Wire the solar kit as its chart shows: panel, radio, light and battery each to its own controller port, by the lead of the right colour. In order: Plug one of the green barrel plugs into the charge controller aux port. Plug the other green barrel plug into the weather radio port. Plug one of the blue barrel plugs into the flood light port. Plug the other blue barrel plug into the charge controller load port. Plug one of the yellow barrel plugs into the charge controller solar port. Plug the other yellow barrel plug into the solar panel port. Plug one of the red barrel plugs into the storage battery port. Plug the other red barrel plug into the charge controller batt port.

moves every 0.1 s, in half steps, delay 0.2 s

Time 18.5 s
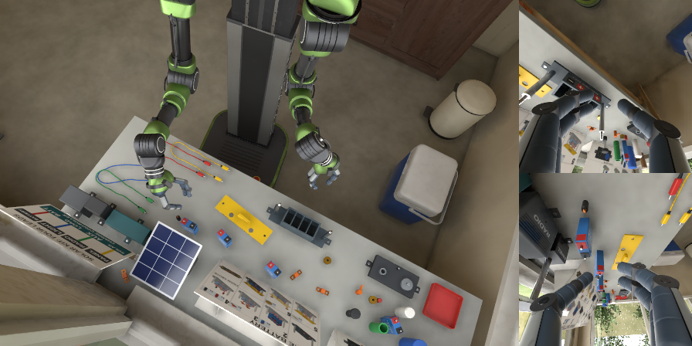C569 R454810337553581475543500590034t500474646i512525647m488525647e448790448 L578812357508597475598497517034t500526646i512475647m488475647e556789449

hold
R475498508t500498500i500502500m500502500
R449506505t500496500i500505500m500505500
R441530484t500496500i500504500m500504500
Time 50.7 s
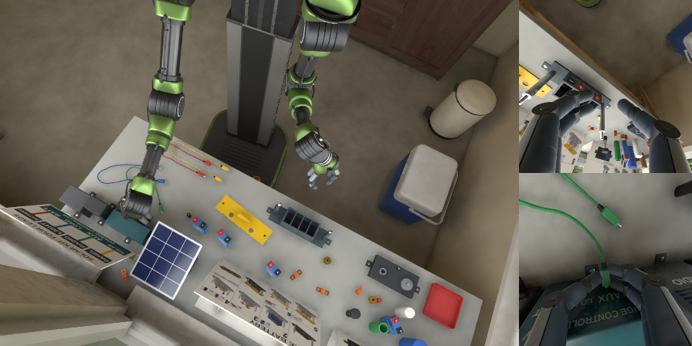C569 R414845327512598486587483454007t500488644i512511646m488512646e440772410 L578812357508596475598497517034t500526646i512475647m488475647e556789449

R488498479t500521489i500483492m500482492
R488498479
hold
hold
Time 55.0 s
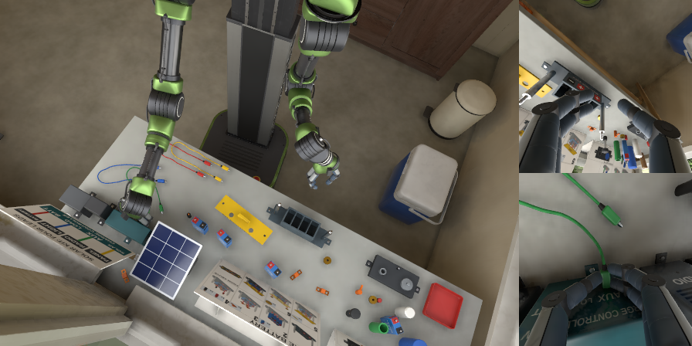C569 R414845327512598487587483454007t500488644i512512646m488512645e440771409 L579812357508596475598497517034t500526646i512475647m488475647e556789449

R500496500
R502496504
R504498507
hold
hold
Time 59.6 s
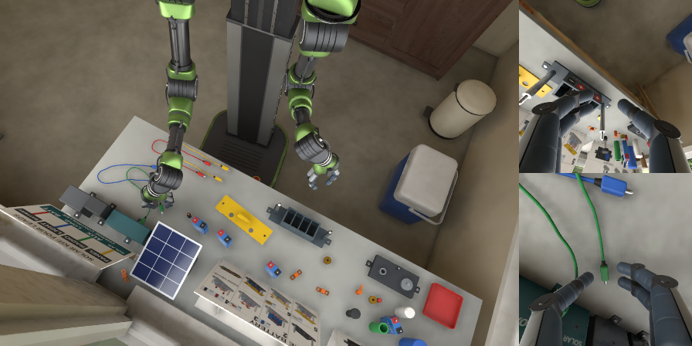C569 R428850343502600494596500529027t500478645i512522646m488523646e450787437 L578812357508596475598497517034t500526646i512475647m488475647e556789449

Rt500502500i500499500m500499500
Rt500505499i500495499m500496499
Rt500497503i500500502m500500502
Rt500500502i500499502
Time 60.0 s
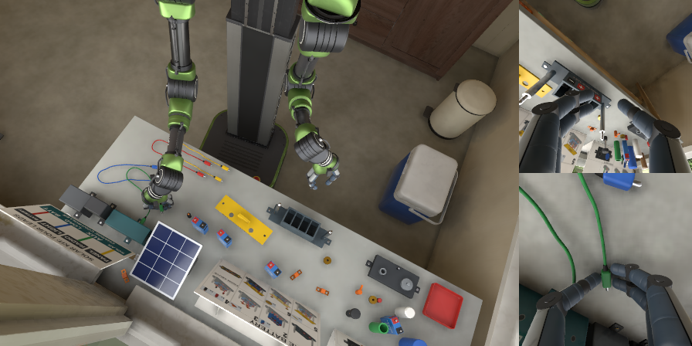C569 R428853343502600493596500529014t500485643i512515645m488517645e450787437 L578812357508596475598497517034t500526646i512475647m488475647e556789449

Rt500500502i500499501m500498501
Rt500503501i500497501m500496501
Rt500504500i500497501m500496500
Rt500505500m500495500
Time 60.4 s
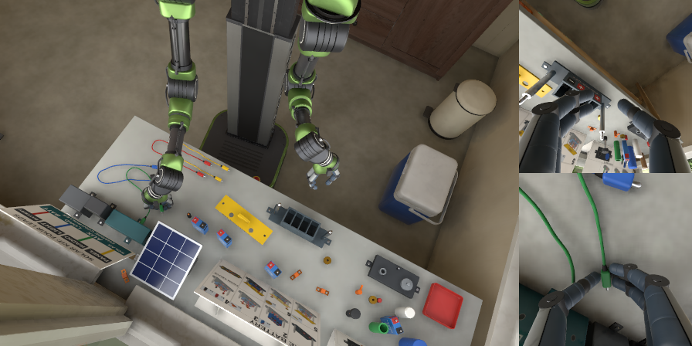C569 R428853343502600493596500529013t500485645i512514646m488515646e450787437 L578812357508596475598497517034t500526646i512475647m488475647e556789449

Rt500501499i500500501m500499499
Rt500510496i500493498m500491497
Rt500520490i500485494m500484493
Rt500525487i500480491m500479491
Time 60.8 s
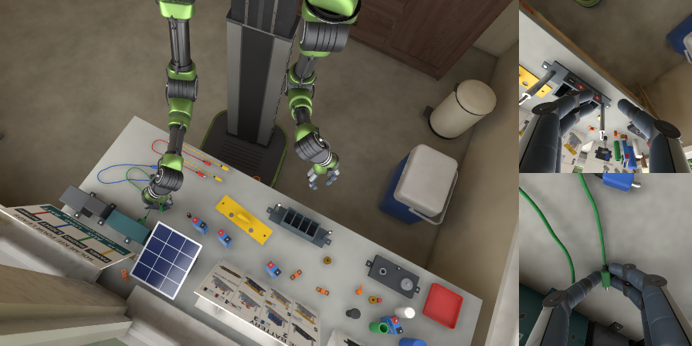C569 R428853343502600493596500529010t500486646i512513647m488513647e450787437 L578812357508596475598497517034t500526646i512475647m488475647e556789449

hold
hold
R499480498500504496500
R497458490501512488500
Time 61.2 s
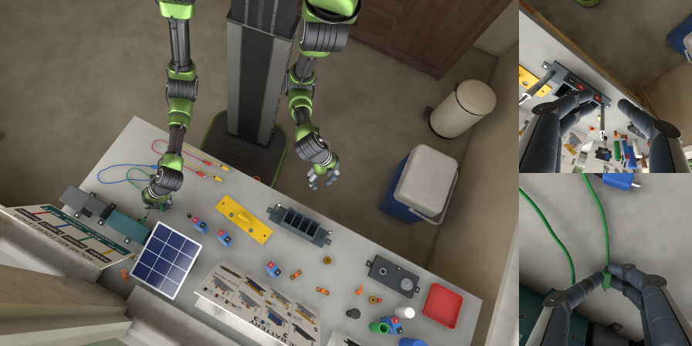C569 R428853343502600493596500529005t500490644i512512646m488512646e450787437 L578812357508597475598497517034t500526646i512475647m488475647e556789449

R498442463502530472500t500520490i500483493m500482492
R501442439500546455500t500515493i500487495m500486494
R514452420498558445500t500517492i500486494m500485494
R530466416493562441500t500516493
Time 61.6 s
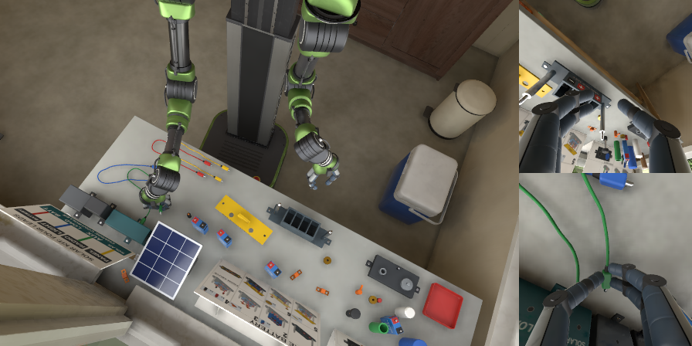C569 R428847339510599493598491520005t500490644i512512646m488512647e448785430 L578812357508596475598497517034t500526646i512475647m488475647e556789449

R556480437489564441500t500518491i500484493m500484493
R577490462485562443500t500520489i500482492m500482491
R573502476483556448500t500522488i500481492m500480491
R557514474483548457500i500481491
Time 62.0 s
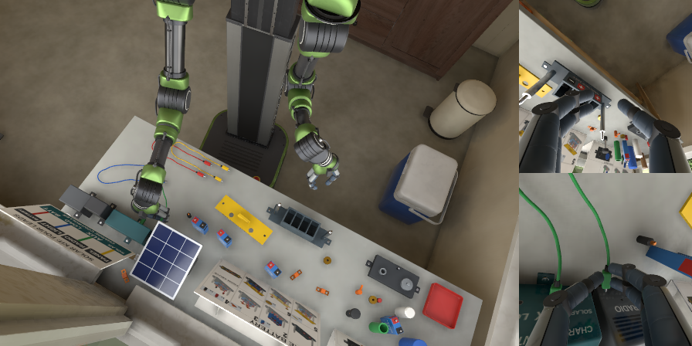C569 R434842327537591481591460488006t500490644i512512646m488512647e444780421 L578812357508597475598497517034t500526646i512475647m488475647e556789449

R528520471487536469500
R506520471490524480500t500520490i500483492m500482492
R496514478t500521489i500482492m500481491
Rt500516492i500486494m500485493
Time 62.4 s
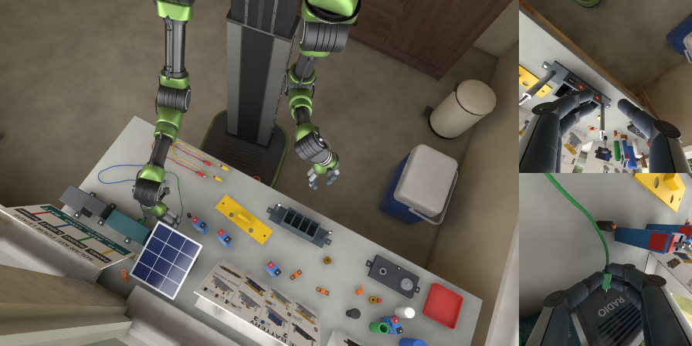C569 R443843322549579464575440471005t500490644i512512646m488512647e444780422 L578812357508596475598497517034t500526646i512475647m488475647e556789449

Rt500515493m500486494
hold
hold
hold
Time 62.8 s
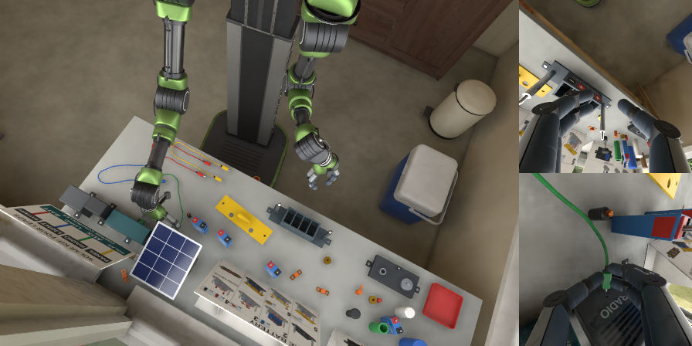C569 R443845319550576460571437468006t500490644i512512646m488512647e443779421 L578812357508597475598497517034t500526646i512475647m488475647e556789449

hold
R499500498496500502500
R498500496493498504500
R496502493490498507500
R496502491488496508500
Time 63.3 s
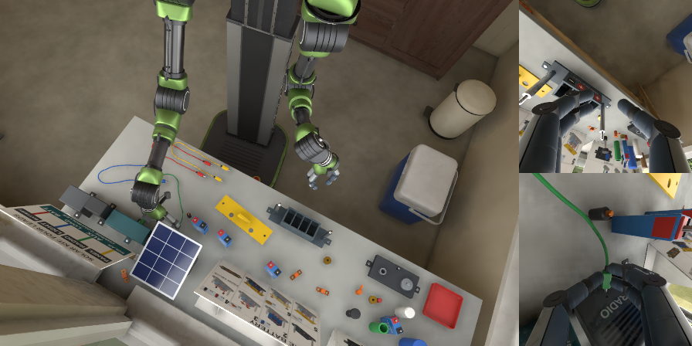C569 R442845319550576459571437469006t500490644i512512646m488512647e443780421 L578812357508597475598497517034t500526646i512475647m488475647e556789449

R495502489490496507500
R495500489493498504500
R494500487
R494498487
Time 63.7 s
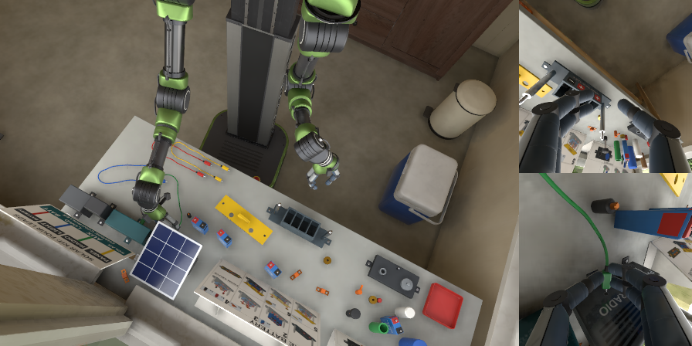C569 R442846317548576456574438474006t500490644i512512646m488512647e444780421 L578812357508596475598497517034t500526646i512475647m488475647e556789449

R493498490
hold
Rt500518491i500485493m500483492
Rt500520490i500483493m500481492
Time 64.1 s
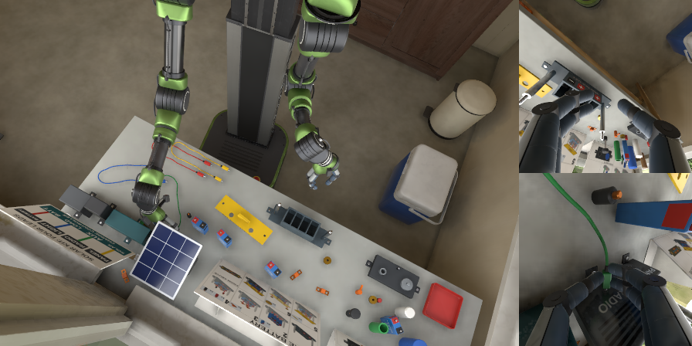C569 R441846315548575455574438475006t500490644i512512646m488513647e443779420 L578812357508596475598497517034t500526646i512475647m488475647e556789449

Rt500522488i500481492m500480491
Ri500481491
R499498503
hold
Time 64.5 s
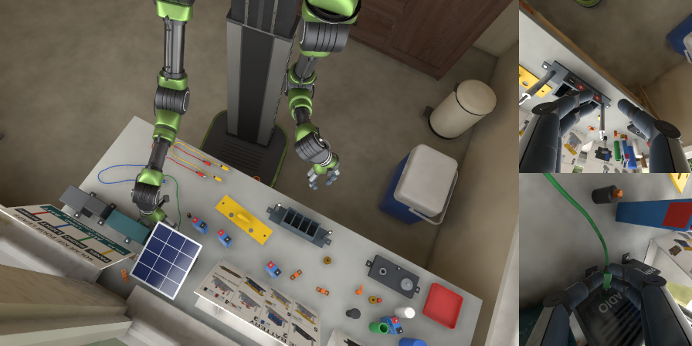C569 R441846315548575455574438475005t500490644i512512646m488513647e443779420 L578812357508596475598497517034t500526646i512475647m488475647e556789449

hold
hold
hold
hold
hold
